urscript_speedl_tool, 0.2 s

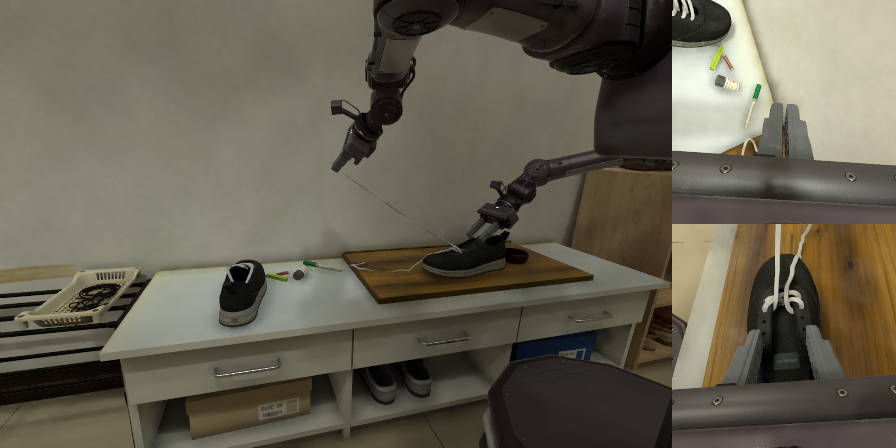R 447 279 962, -72 64 -27, -35 0 94, 41. L 4 62 840, -49 67 56, 17 -56 81, 2. Base. Camera 808, 1 25 97, 100 -2 0

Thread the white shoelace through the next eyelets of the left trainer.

speedl(in_tool([0.000, 0.000, 0.000, 0.00, 0.00, 0.00]), a=5) # right
rq_move(162) # right
speedl(in_tool([0.012, -0.005, -0.006, 0.01, 0.01, -0.02]), a=5) # left
rq_move(243) # left
set_base([0.000, 0.000, 0.00])
